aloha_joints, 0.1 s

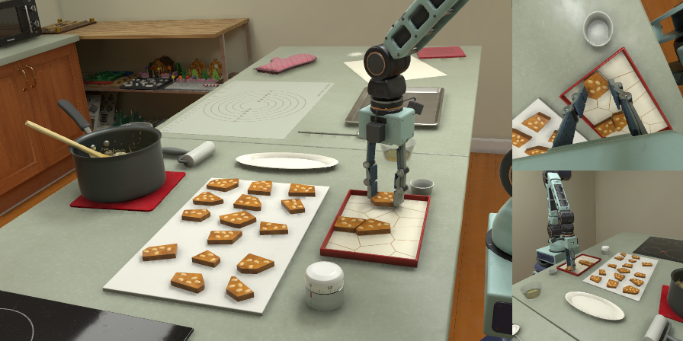R joints 18 2 -12 134 0 44 -98, 303 -156 37, 0 -1 -100, -93 37 0, 50. Torso joints 322. Base. Camera 130 945 574, 36 -85 -39, -93 -36 -8
[0.316, 0.026, -0.203, 2.337, 0.002, 0.776, -1.717, 0.36, 0.322, 0.000, 0.000, 0.000]

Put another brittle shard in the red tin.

[0.317, 0.035, -0.204, 2.343, 0.005, 0.761, -1.720, 0.33, 0.322, 0.000, 0.000, 0.000]
